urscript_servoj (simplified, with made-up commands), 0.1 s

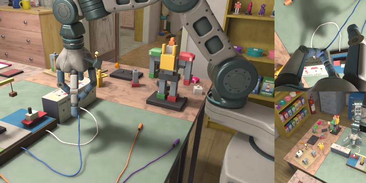R joints 4 -36 31 78 14 70 -24, 626 193 124, 5 -6 -100, 73 68 0, 6, tips 0 -13 157, 105 0 152, 0 13 157, -113 0 148. Torso joints 542. Base. Camera 74 662 460, 52 -75 -41, -81 -58 3
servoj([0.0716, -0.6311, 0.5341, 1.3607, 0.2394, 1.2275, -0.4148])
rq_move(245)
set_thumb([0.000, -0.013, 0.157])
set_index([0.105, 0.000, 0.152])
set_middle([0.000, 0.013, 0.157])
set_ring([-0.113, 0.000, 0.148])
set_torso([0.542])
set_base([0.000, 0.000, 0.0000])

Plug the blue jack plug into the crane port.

servoj([0.0204, -0.5696, 0.6313, 1.2123, 0.2656, 1.2574, -0.6012])
rq_move(255)
set_thumb([0.000, -0.009, 0.154])
set_index([0.104, 0.000, 0.152])
set_middle([0.000, 0.008, 0.154])
set_ring([-0.113, 0.000, 0.147])
set_base([0.000, 0.000, -0.0001])
